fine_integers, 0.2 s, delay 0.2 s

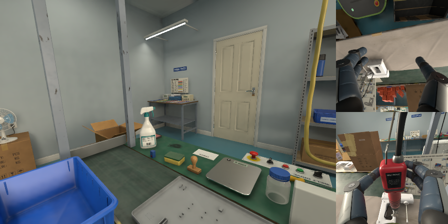R 461 83 1098, 99 11 -11, 11 -99 1, 46, tips 0 -30 144, 12 33 147, -12 33 146. L 267 281 924, 25 -7 -97, 28 96 0, 107, tips 0 63 145, 12 -62 147, -12 -61 147. Base. Camera 1039 -882 1139, -71 -69 -18, -69 72 -3
46148,8296,109782,-22828,-1376,-20478,4568,0,-2962,14429,1151,3346,14662,-1152,3286,14638,26691,28088,92365,4002,28528,-543,10679,0,6251,14525,1152,-6161,14683,-1151,-6115,14676,0,0,0

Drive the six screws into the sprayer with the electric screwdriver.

51010,3502,110132,-22800,-1421,-20578,3113,0,-522,13617,1152,706,13880,-1151,832,13944,26677,28074,92352,4000,28515,-534,10685,0,6308,14517,1151,-6149,14641,-1152,-6152,14659,4,-8,-1
